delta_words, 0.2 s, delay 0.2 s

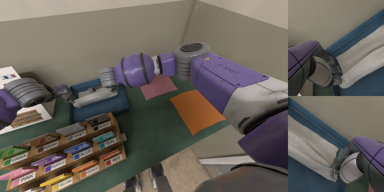R -188 459 361, 0 100 0, -40 0 92, 0, tips 16 44 122, 21 57 124, 4 56 124, -13 53 122. L -380 429 277, 0 100 0, 41 0 -91, 0, tips 13 -38 125, 21 -49 125, 4 -48 125, -12 -47 121. Base. Head -15 55. Camera 541, 0 82 57, 100 0 0

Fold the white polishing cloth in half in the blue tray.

R left 5 down 2 away 11t500505498i500494498m500499499r500501500 L left 7 down 4 away 15t503482494i499510496m500504498r500499500 E501500
